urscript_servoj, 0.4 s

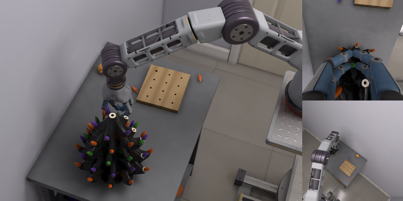R joints -30 49 66 1 67 -158, 886 352 174, -5 -2 -100, -99 -15 5, 0, tips 18 -6 146, 18 7 146, -18 13 147, -18 -12 147. Torso joints 385. Camera 486 1271 1545, 18 -58 -79, -93 -35 4
servoj([-0.5296, 0.8604, 1.1579, 0.0137, 1.1749, -2.7636])
rq_move(255)
set_thumb([0.018, -0.006, 0.146])
set_index([0.018, 0.007, 0.146])
set_middle([-0.018, 0.013, 0.147])
set_ring([-0.018, -0.012, 0.147])
set_torso([0.385])

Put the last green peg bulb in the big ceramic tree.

servoj([-0.5297, 0.8605, 1.1579, 0.0126, 1.1750, -2.7632])
rq_move(233)
set_thumb([0.018, -0.016, 0.147])
set_index([0.018, 0.015, 0.147])
set_middle([-0.018, 0.016, 0.146])
set_ring([-0.018, -0.015, 0.146])
